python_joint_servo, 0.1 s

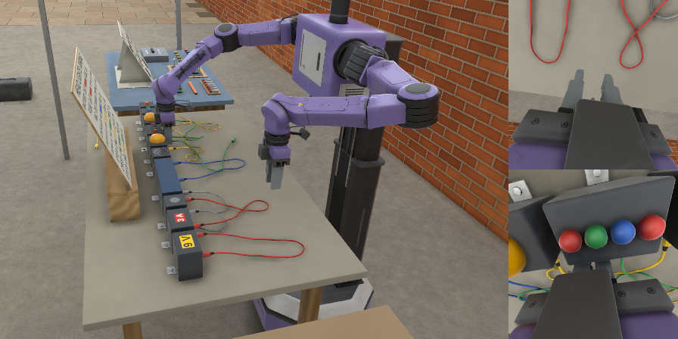R joints 83 27 69 63 -62 -77 57, 594 -195 843, -1 1 -100, 2 -100 -1, 11. L joints 110 93 56 129 -71 -95 68, 361 359 949, 0 0 -100, 3 -100 0, 30. Torso joints 818. Base. Camera 743 1380 1569, -27 -84 -47, -96 28 5
right.servo_j([1.443, 0.471, 1.198, 1.107, -1.082, -1.350, 0.987])
right.gripper.move(0.011)
left.servo_j([1.920, 1.615, 0.970, 2.253, -1.241, -1.660, 1.184])
left.gripper.move(0.030)
torso.move(0.818)
base.move(0.000, 0.000, 0.000)

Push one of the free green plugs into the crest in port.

right.servo_j([1.442, 0.465, 1.198, 1.096, -1.091, -1.337, 0.981])
right.gripper.move(0.000)
left.servo_j([1.919, 1.602, 0.968, 2.241, -1.239, -1.653, 1.181])
base.move(0.000, 0.000, 0.001)
